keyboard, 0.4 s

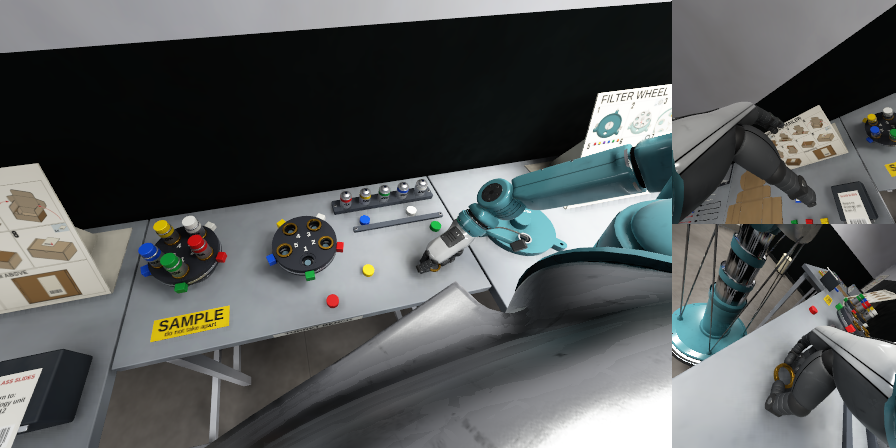R 242 590 298, 0 100 0, -93 0 -38, 17, tips 17 24 107, 17 68 108, 7 44 67. L -509 59 90, 0 100 0, 52 0 -85, 96, tips 15 12 123, 21 -106 124, 4 -106 125. Base. Head -31 54. Camera 588, 0 81 59, 100 0 0

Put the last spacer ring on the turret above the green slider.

R> a44 r33 s3 q10 x15 middle 0 0 -4
